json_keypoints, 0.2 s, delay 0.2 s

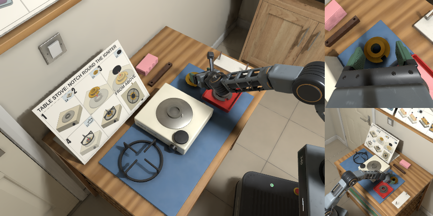R 638 -336 934, 47 -66 -59, -81 -59 1, 78. Camera 609 446 1825, 14 -53 -84, -97 -26 0
{"arm": {"points": [581.0, -257.2, 1003.9, 677.2, -307.6, 933.4, 598.3, -364.9, 934.0]}}

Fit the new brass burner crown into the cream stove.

{"arm": {"points": [587.2, -261.2, 1001.7, 685.3, -309.6, 932.5, 607.7, -368.7, 932.5]}}
